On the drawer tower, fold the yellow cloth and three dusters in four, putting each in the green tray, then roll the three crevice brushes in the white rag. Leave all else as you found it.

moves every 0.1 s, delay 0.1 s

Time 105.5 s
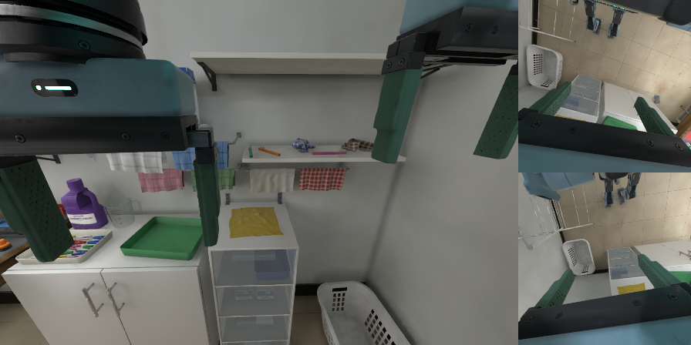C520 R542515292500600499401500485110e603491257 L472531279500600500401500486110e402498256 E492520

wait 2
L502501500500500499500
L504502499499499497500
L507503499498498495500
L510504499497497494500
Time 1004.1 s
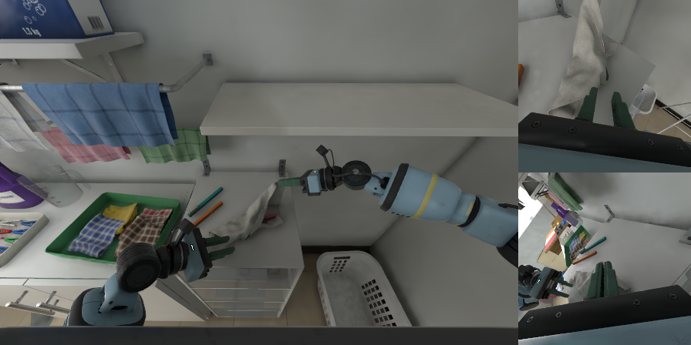C543 R513606346412541525543546578002e616571280 L477625304572552546553500415026e405627216 E500543

L513507504502493496500
L513506507
L513505509501499499500
L511504511
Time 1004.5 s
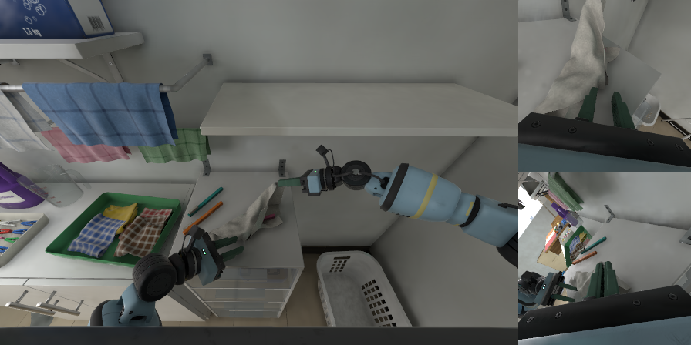C543 R513606346412541525543546578002e616571280 L483628306571548552560500420026e413629212 E500543

L511503509
L509501507
L507500505
hold
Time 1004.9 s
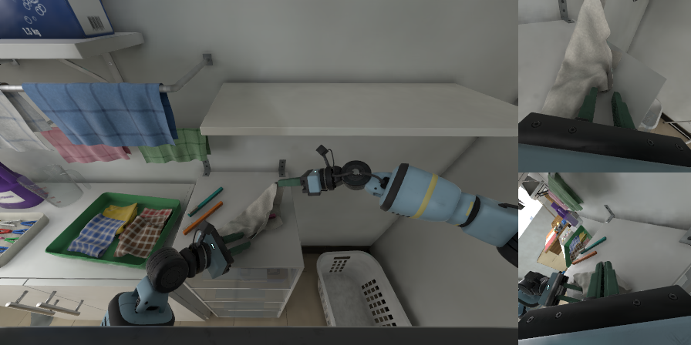C543 R513606346412541525543546578002e616571280 L487629310571547553560500420026e418630215 E500543

L501500501
hold
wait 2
L500500500500500500474
hold
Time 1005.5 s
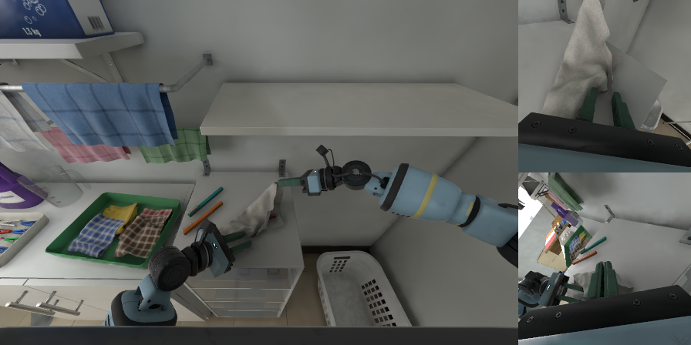C543 R513606346412541525543546578002e616571280 L488629310571547553560500420026e418631216 E500543

hold
hold
hold
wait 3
L499497499499500501510
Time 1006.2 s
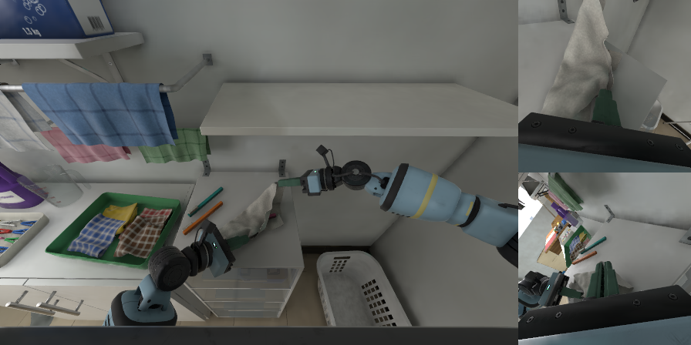C543 R513606346412541525543546578002e616571280 L488629310571547553560500420000e418631216 E500543

L497495498498500502500
L497492498498501503500
L498491499497502504508
L501490500496502506500e510502516
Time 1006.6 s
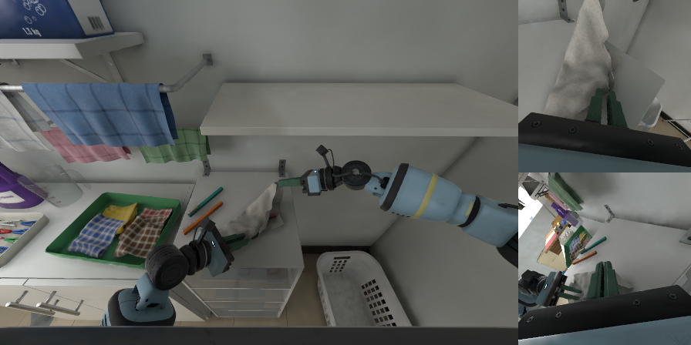C543 R513606346412541525543546578002e616571280 L487627309570550551559500419010e418631218 E500543

L505490501495502508508e522503520
L510492502494503509500e530503523
L513494502494504509500e532501525
L512498503495503507500e527500519
